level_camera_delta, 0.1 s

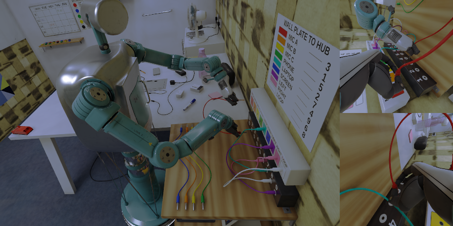R 234 717 710, 63 77 -13, 6 12 99, 2, tips 18 34 106, 20 57 109, 6 45 62. L 246 593 811, 64 77 4, 8 -12 99, 2, tips 18 -34 106, 19 -58 108, 7 -45 63. Base. Camera 778, -9 60 79, 99 15 0

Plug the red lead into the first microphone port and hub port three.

R524527497500501500498t501508496i501491495m500500500 L521511495500500500498t500492496i501508495m500500500 B500500500
